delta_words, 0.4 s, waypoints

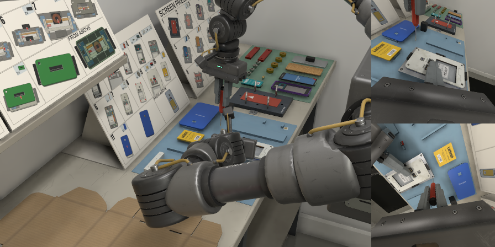R 124 703 1400, 0 100 0, -79 0 61, 14. L 165 788 1315, 21 44 87, 97 0 -23, 0. Base. Camera 823, 2 49 87, 100 -4 0

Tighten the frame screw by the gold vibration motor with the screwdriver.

R left 14 down 3 near 59 ccw 31 close 14 L down 7 tipaway 0 open 1 B500500500
